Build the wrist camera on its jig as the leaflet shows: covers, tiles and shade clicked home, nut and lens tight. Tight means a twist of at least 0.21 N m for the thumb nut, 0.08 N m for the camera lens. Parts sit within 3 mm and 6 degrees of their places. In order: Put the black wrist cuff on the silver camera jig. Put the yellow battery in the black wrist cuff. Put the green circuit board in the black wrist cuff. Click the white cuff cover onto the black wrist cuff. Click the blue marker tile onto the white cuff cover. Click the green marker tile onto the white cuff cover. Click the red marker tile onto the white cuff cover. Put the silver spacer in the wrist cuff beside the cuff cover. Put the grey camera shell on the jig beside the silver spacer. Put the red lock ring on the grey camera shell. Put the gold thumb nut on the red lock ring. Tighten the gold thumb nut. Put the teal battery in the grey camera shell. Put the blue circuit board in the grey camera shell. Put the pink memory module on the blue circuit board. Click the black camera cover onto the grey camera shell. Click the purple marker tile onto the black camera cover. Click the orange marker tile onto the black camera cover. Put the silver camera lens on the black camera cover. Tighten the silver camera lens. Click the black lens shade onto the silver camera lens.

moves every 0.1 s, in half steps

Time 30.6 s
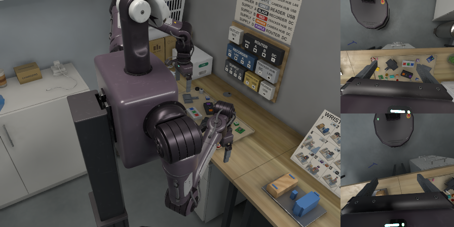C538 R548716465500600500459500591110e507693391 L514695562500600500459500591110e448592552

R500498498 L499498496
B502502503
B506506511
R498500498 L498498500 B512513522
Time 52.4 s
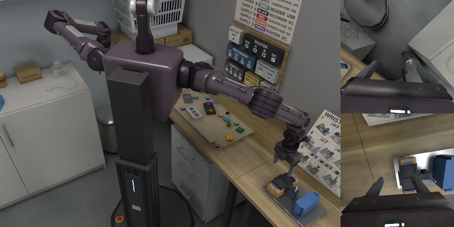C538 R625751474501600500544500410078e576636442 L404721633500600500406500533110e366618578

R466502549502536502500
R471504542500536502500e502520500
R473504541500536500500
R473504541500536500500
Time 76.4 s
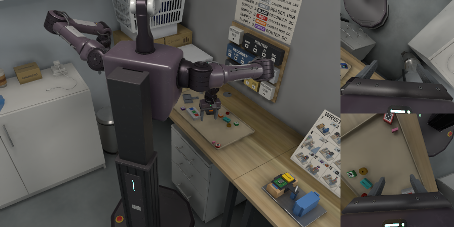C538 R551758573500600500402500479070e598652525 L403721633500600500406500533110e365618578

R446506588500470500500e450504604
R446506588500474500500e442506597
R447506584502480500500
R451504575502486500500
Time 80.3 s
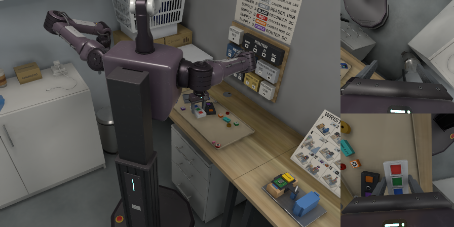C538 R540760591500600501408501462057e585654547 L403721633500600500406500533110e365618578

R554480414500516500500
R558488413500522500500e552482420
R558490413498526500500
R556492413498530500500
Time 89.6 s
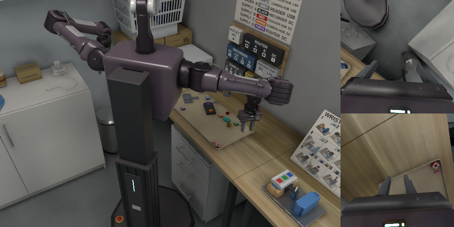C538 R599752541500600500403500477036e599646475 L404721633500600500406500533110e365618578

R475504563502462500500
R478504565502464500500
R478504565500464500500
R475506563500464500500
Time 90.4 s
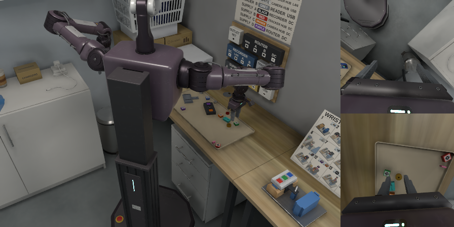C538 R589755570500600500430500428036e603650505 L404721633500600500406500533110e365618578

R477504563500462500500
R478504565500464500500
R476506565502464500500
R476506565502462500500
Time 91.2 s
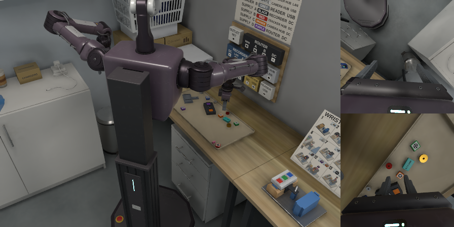C538 R578758600499600500480500402036e594652535 L404721633500600500406500533110e365618578

R475504571502464498500
R472506576500464500500
R472506582500470500500
R472506582502478500500
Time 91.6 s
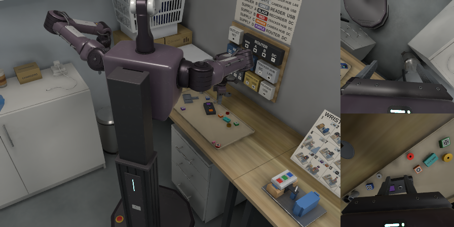C538 R572759617500600499505499400036e582653551 L403721633500600500406500533110e365618578

R474506567502488500500
R483502549502494500500
R491500523
R499500504
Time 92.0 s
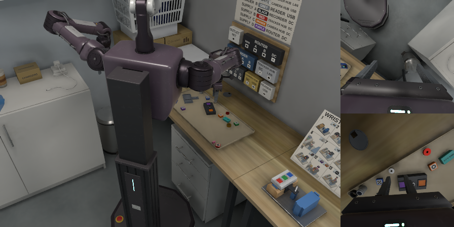C538 R569760627500600500509500400036e571656560 L403721633500600500406500533110e365618578

hold
hold
hold
hold
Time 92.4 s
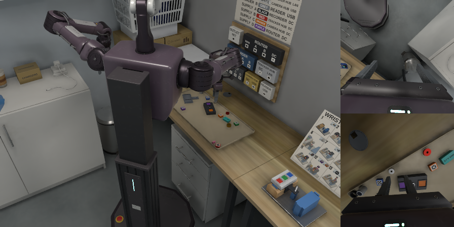C538 R569760627500600500509500400036e570656560 L403721633500600500406500533110e365618578

R501496496
R503496495
hold
hold
hold
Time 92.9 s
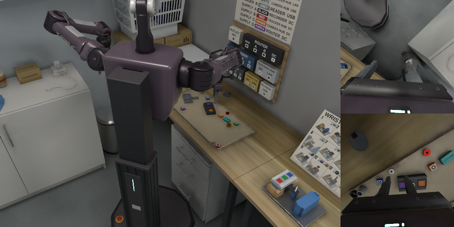C538 R569760627500600500509500400036e571656560 L403721633500600500406500533110e365618578

B503503500
B511512501
B521524502
B527532502
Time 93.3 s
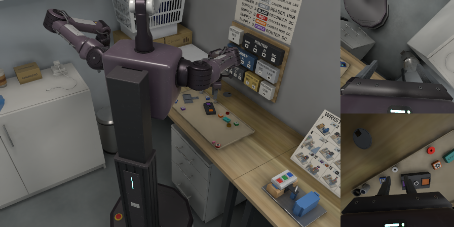C538 R567760632499600501509501400036e567656566 L401720637500600500406500533110e362618584

B528532502
B521524502
B510511501
hold
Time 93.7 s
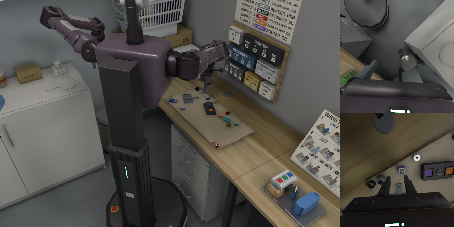C538 R557761647500600499510499401036e560656578 L391723653501600499405501532110e354618595

hold
hold
hold
hold
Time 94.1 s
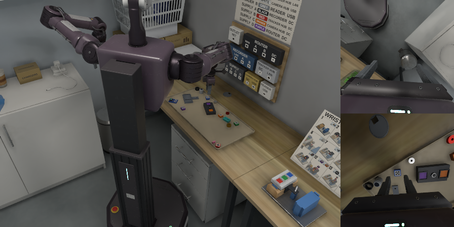C538 R559760644500600501510501400036e561656578 L393720649500600500405500533110e355618594

hold
hold
R504496491
hold
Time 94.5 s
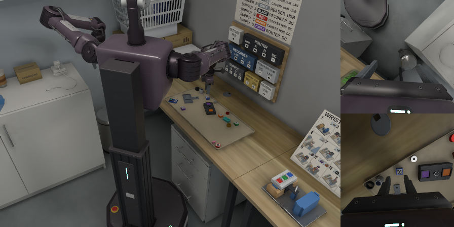C538 R558760645500600500510500400036e561656578 L393721650500600500405500532110e354618594

hold
R501514496
R506532488
R507540486
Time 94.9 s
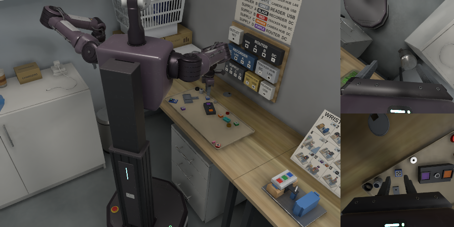C538 R559764644500600500510500400036e560658578 L392721650500600500405500532110e355618594

R508540488
R503532493
R501524496
R500512498
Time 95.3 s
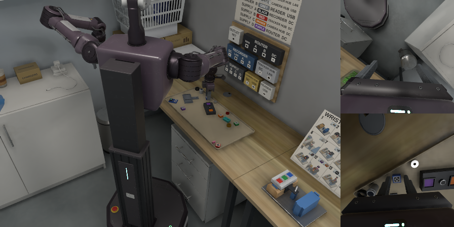C538 R560771643500600500510500400036e558663578 L393721650500600500405500532110e355618594

hold
hold
R501496496500502500464
hold
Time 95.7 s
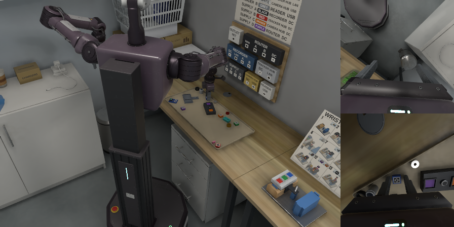C538 R560772643500600500509500400036e557663578 L393721650500600500405500532110e355618594

hold
hold
hold
hold
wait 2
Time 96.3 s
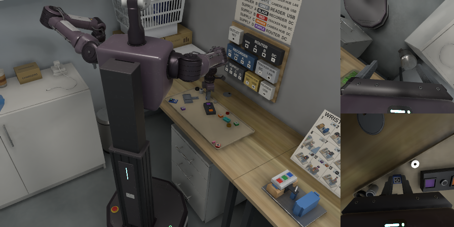C538 R560772643500600500509500400023e557663578 L393721650500600500405500532110e355618594

R504476491
R508452480
R518444455
R527450428500498500500
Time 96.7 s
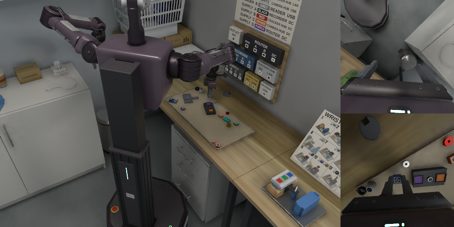C538 R562762637500600501509501400023e566657573 L393721650500600500405500532110e355618594

R536462414
R540478405498496502500
R539486401498494502500e556476423
R539490401500492500500
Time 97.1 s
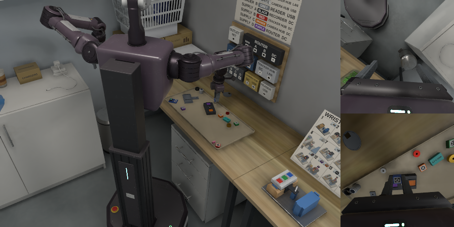C538 R571758616500600501513501401023e582651555 L393721650500600500405500532110e355618594

R539490403500492500500
R541490400498492500500
R541488402500492500500
R539490401500492500500
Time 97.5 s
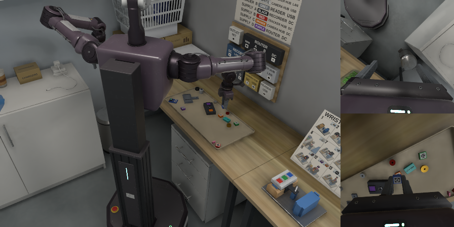C538 R579756598500600501518501402023e591647535 L393721650500600500405500532110e355618594

R539490401500490500500
R539490403500490500500
R539490403498492500500
R539490403498492500500
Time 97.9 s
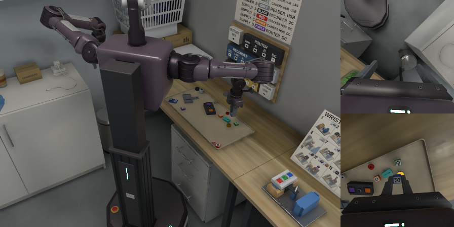C538 R589753574500600500526501403023e593647512 L393721650500600500405500532110e355618595

R539490403500492500500
R539490403500492500500
R539490403500492500500
R539490401500492500500e464508414
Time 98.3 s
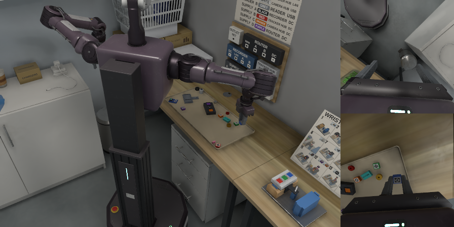C538 R598751553500600501532501405023e588647490 L393721650500600500405500532110e355618595

R539488403500492498500e460508417
R537488403500492498500e459506429
R539490401498492500500e459502438
R539490403500492500500e458500444
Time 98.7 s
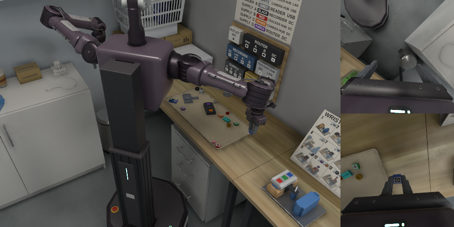C538 R606749531500600500538501407023e579648473 L393721650500600500405500532110e355618595

R540490405500490500500e460498452
R539490401500490500500
R539488403500492500500
R539490403500492498500
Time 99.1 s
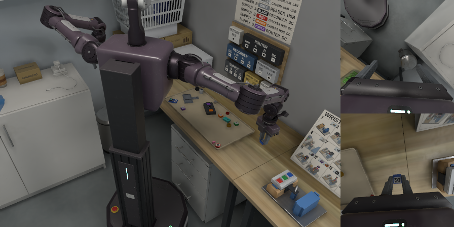C538 R615747510499600501544501410023e570647463 L393721650500600500405500532110e355618595

R538490405500492498500e474490477
R537488403500492500500e481492480
R539488403500492500500e487490487
R539490403500492500500e494488491
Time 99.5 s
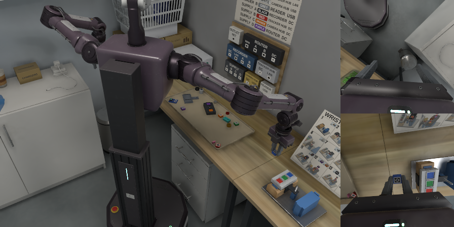C538 R624745489499600501549501413023e565644458 L393721650500600500405500532110e355618595

R537492403500494498500e497486497
R537494403498496498500e505490505
R533504412e513498511
R529516430500498500500e518510516
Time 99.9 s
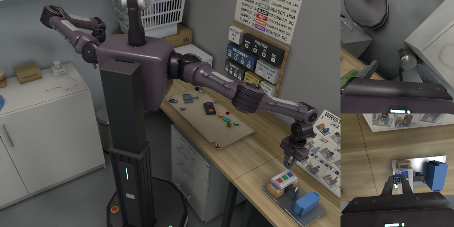C538 R632745469500600500552501414023e566643459 L393721650500600500405500532110e355618595

R518526455
R507528478
R500516492
hold
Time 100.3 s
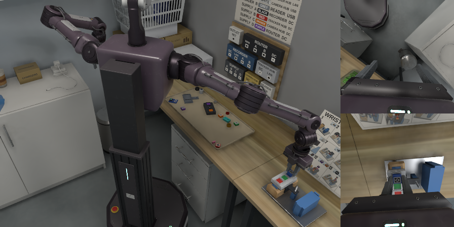C538 R634750465499600501552501415023e569645462 L393721650500600500405500532110e355618595

R498498498
hold
hold
R496500501
R494504501
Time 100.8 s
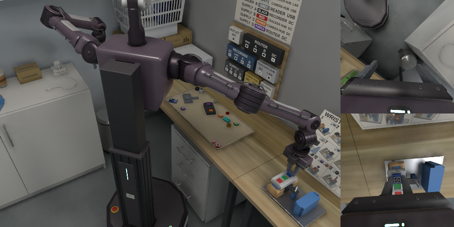C538 R634750465500600500552501415023e569645461 L393721650500600500405500532110e355618595

R496504499
R498504498
R498504500
R498504500
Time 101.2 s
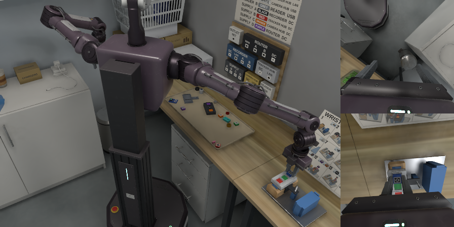C538 R634751465500600500552501415023e569645462 L393721650500600500405500532110e355618595

R498504498
R498504498
R498504498
R498506498
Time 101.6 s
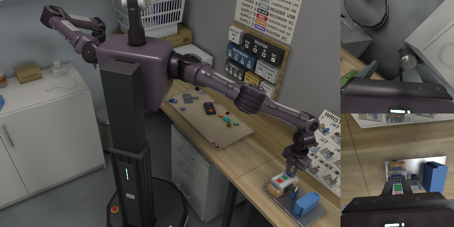C538 R634752465500600500552501415023e569646462 L393721650500600500405500532110e355618595

R498508498
R498510498
hold
R498510498500500500500
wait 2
R500506498
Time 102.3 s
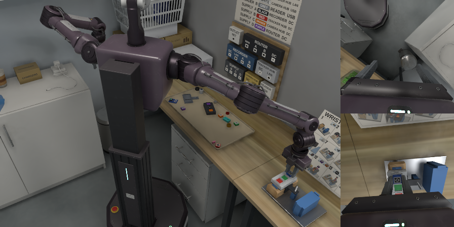C538 R634752465500600500552500415023e570646462 L393721650500600500405500532110e355618595

R500502498
R500498498
R500496498
R498496498
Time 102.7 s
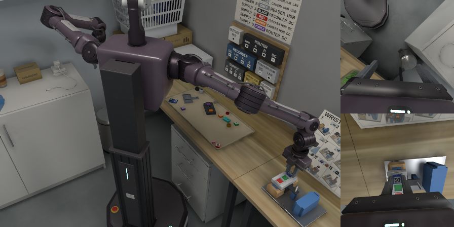C538 R634752465500600500552500415023e569646462 L393721650500600500405500532110e355618595

hold
hold
R498496498
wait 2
R496498501
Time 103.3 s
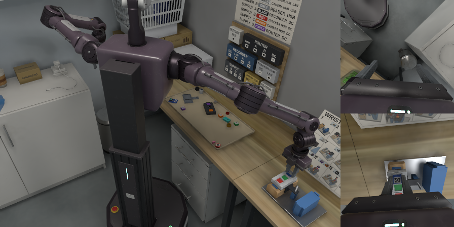C538 R634752465500600500552500415023e569645462 L393721650500600500405500532110e355618595

hold
R496496501
hold
hold
R496500501
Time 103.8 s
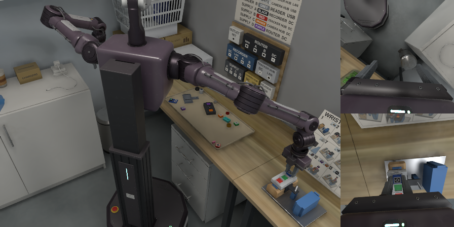C538 R634752465500600500552500415023e569645461 L393721650500600500405500532110e355618595

R496502501500500500514
R496500501500500500508
hold
hold
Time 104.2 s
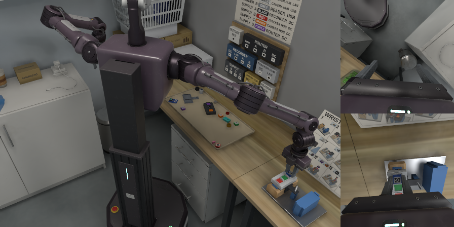C538 R633752466500600500552500415027e569645461 L393721650500600500405500532110e355618595

hold
hold
R500496498
R500484498
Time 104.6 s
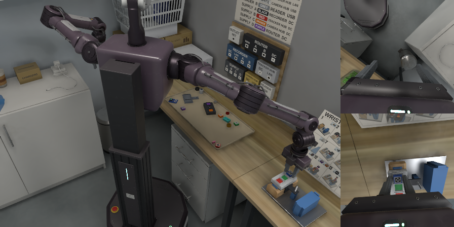C538 R634752466500600500552500415031e569645461 L393721650500600500405500532110e355618595

R498470500500500500505
R492464512
R486464530
R476478557e487496487
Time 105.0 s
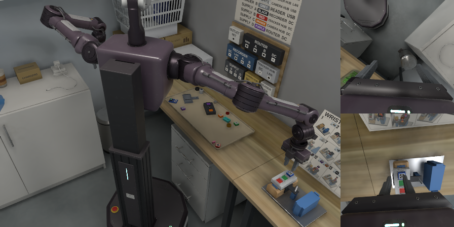C538 R632744470500600500552500415034e567642460 L393721650500600500405500532110e355618595

R469494581500502500500e490510492
R468506593502504500500
R467512596502504502500
R467514596500504502500
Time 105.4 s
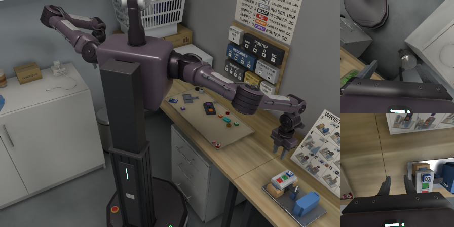C538 R625746491500600500550500413036e566644459 L393721650500600500405500532110e355617595

R465516596500506500500e518514516
R465514596500506500500e521520520
R465514596500504500500e529516528
R467514598502504500500e535510535
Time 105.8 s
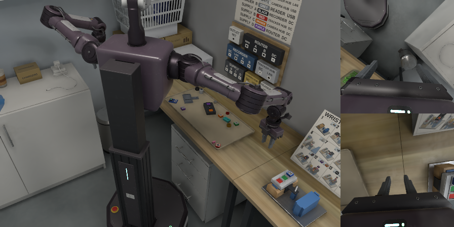C538 R617750513500600500547500412036e571647464 L393721650500600500405500532110e355618595

R465514596502506500500e538508542
R465514596500506500500e540510548
R466514594500504500500
R467514596500504500500
